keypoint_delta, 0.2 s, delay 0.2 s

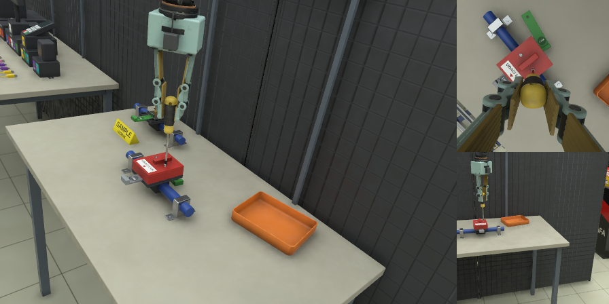R -95 380 904, 0 100 0, 99 0 -11, 32. Base. Camera 651, 7 47 88, 99 -16 0

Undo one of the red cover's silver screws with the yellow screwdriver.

R502502500534500483464500516
